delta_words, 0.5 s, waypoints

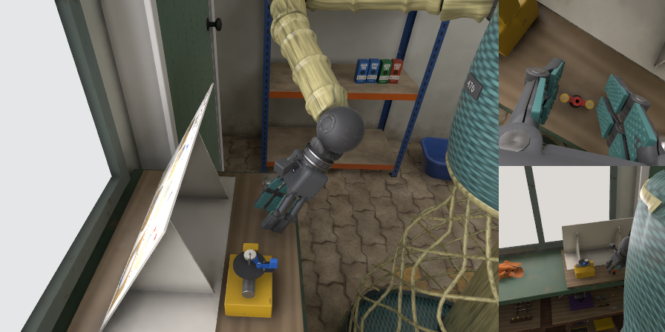R 44 523 512, -54 84 -12, -22 0 98, 52. Camera 580, 0 61 79, 100 0 0

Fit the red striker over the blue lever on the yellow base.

R right 0 cw 1 close 17
